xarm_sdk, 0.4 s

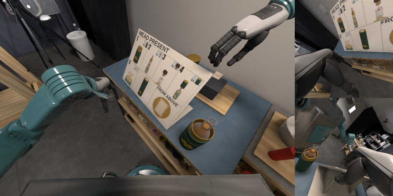R 431 -235 301, -4 18 -98, -19 97 18, 42, tips 15 18 124, 21 75 125, 4 75 125. L 433 159 124, 0 0 -100, -100 0 0, 96, tips 15 12 123, 21 -106 124, 4 -106 125. Base. Camera 163 -2 498, 58 -1 -81, -2 -100 0
right.set_servo_cartesian([431.0, -235.2, 300.8, 169.5, -0.6, -169.0])
right.set_gripper_position(371)
right.move_thumb(15.2, 18.2, 124.0)
right.move_index(20.9, 74.8, 125.2)
right.move_middle(4.3, 75.5, 124.9)
left.set_servo_cartesian([432.6, 159.2, 123.7, 180.0, 0.0, -90.0])
left.set_gripper_position(850)
left.move_thumb(15.2, 12.0, 123.1)
left.move_index(21.2, -105.7, 124.2)
left.move_middle(4.1, -106.2, 125.3)
base.move(0.0, 0.0, 0.0)

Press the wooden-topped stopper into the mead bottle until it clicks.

right.set_servo_cartesian([527.5, -250.1, 235.7, 170.0, 0.1, -177.3])
right.set_gripper_position(370)
right.move_thumb(15.3, 18.3, 124.0)
right.move_index(20.8, 75.0, 125.3)
right.move_middle(4.3, 75.6, 125.0)
left.set_servo_cartesian([432.6, 159.2, 124.0, 180.0, 0.0, -90.0])
base.move(-0.1, 0.2, 0.0)
